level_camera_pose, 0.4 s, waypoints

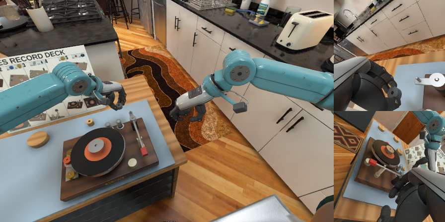R 65 389 299, 0 100 0, -100 0 5, 10, tips 18 29 106, 18 65 107, 6 43 75. L -195 426 408, -1 100 1, -37 0 -93, 17, tips 15 -32 124, 24 -63 125, 6 -64 124. Base. Head -18 49. Camera 561, 0 75 66, 100 0 0
R516597325500600500400500505010t500500500i500500500m500500500 L451607352499600501463500407017t500500500i500500500m500500500 B500500500 E500500

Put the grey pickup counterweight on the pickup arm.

Rt500499500 L463602346499600500453499412002t501490497i499506498m500504498
